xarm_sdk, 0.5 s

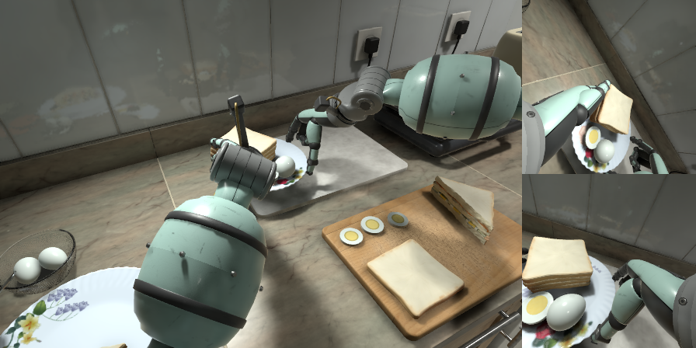R 750 -147 58, 7 31 -95, 99 -11 4, 68, tips 14 -10 123, 15 103 124, 6 44 74, -10 40 66. L 717 -36 122, 52 -80 -29, -63 -59 50, 29, tips 56 -104 74, 27 -141 101, 5 -155 100, -18 -144 98. Camera 252 157 444, 74 -31 -60, -42 -91 -4
right.set_servo_cartesian([750.3, -146.8, 57.5, 177.6, -18.3, 84.6])
right.set_gripper_position(604)
right.move_thumb(14.2, -9.9, 122.6)
right.move_index(15.4, 103.2, 124.1)
right.move_middle(5.9, 43.5, 74.1)
right.move_ring(-10.2, 40.1, 66.1)
left.set_servo_cartesian([717.3, -36.1, 122.5, 120.5, -54.8, 7.4])
left.set_gripper_position(257)
left.move_thumb(55.8, -103.6, 74.2)
left.move_index(26.6, -140.5, 100.7)
left.move_middle(4.5, -154.8, 100.5)
left.move_ring(-17.7, -143.7, 98.2)

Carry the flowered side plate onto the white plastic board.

right.set_servo_cartesian([760.8, -231.2, 39.7, 177.2, -18.8, 86.3])
right.set_gripper_position(471)
right.move_thumb(18.7, -8.1, 122.8)
right.move_index(21.0, 91.7, 127.0)
right.move_middle(5.9, 43.3, 74.7)
right.move_ring(-10.2, 39.5, 66.7)
left.set_servo_cartesian([727.2, -140.7, 104.1, 117.6, -55.1, 8.0])
left.set_gripper_position(228)
left.move_thumb(56.4, -103.6, 74.4)
left.move_index(26.3, -143.4, 96.9)
left.move_middle(4.5, -147.8, 107.4)
left.move_ring(-14.7, -133.8, 108.2)
